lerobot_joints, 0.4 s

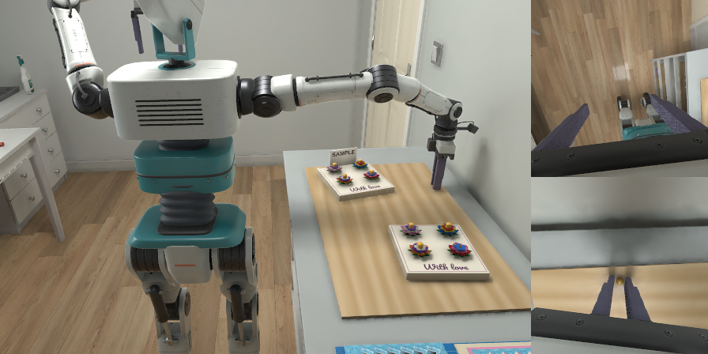R joints 27 99 -73 49 -50 64 39, 173 -793 865, 0 0 -100, -99 13 0, 21. L joints 150 21 -120 77 143 -101 46, 418 136 1280, 0 0 -100, 0 -100 0, 128. Torso joints 389. Base. Camera -1089 -287 1560, 89 4 -46, 3 -100 -3
{"right_j1.pos": 27.3, "right_j2.pos": 99.4, "right_j3.pos": -73.4, "right_j4.pos": 49.2, "right_j5.pos": -50.2, "right_j6.pos": 63.6, "right_j7.pos": 39.3, "right_grip.pos": 16, "left_j1.pos": 149.7, "left_j2.pos": 21.1, "left_j3.pos": -120.0, "left_j4.pos": 77.0, "left_j5.pos": 142.8, "left_j6.pos": -101.4, "left_j7.pos": 46.1, "left_grip.pos": 100, "t1.pos": 389.1, "forward.pos": 0.0, "left.pos": 0.0, "turn_left.pos": 0.0}

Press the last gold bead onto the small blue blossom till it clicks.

{"right_j1.pos": 27.3, "right_j2.pos": 99.4, "right_j3.pos": -73.3, "right_j4.pos": 49.2, "right_j5.pos": -50.2, "right_j6.pos": 63.6, "right_j7.pos": 39.3, "right_grip.pos": 0, "left_j1.pos": 149.6, "left_j2.pos": 21.1, "left_j3.pos": -120.0, "left_j4.pos": 76.9, "left_j5.pos": 142.8, "left_j6.pos": -101.4, "left_j7.pos": 46.1, "left_grip.pos": 100, "t1.pos": 389.1, "forward.pos": 0.0, "left.pos": 0.0, "turn_left.pos": 0.0}
